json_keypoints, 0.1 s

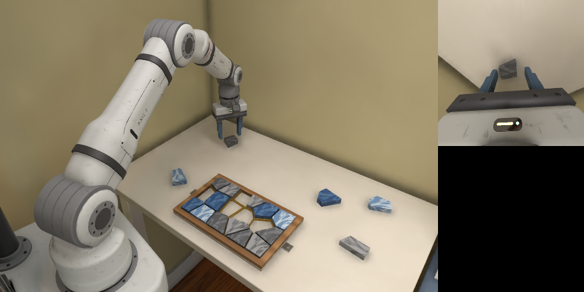R 662 274 49, -1 0 -100, -93 37 0, 59. Camera -22 -525 729, 51 64 -57, 77 -64 -3
{"arm": {"points": [663.1, 274.5, 169.2, 699.3, 259.4, 49.0, 625.5, 288.6, 49.3]}}

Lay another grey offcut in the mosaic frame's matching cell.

{"arm": {"points": [673.9, 283.8, 165.8, 711.7, 271.1, 45.9, 636.6, 296.9, 45.7]}}
